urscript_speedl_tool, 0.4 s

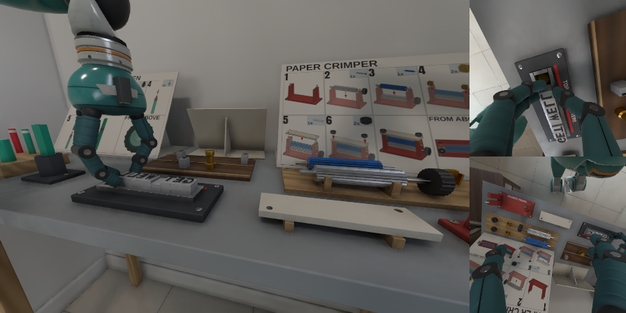R 156 -197 158, 0 100 0, -99 0 -13, 126, tips 0 -75 146, 12 74 147, -12 74 147. L -178 86 238, -1 100 -3, 54 3 84, 13, tips 0 16 146, 12 -10 145, -12 -19 148. Base. Camera 926, 0 26 97, 100 0 0

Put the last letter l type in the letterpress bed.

speedl(in_tool([0.000, 0.000, 0.000, 0.00, 0.00, 0.00]), a=5) # right
rq_move(0) # right
set_thumb([0.000, 0.000, 0.000]) # right
set_index([0.000, 0.000, 0.000]) # right
set_middle([0.000, 0.000, 0.000]) # right
speedl(in_tool([-0.014, 0.036, -0.072, 0.00, 0.00, 0.01]), a=5) # left
rq_move(193) # left
set_thumb([0.000, 0.024, 0.000]) # left
set_index([0.000, -0.027, 0.004]) # left
set_middle([0.000, -0.019, -0.002]) # left
set_base([0.000, 0.000, 0.000])
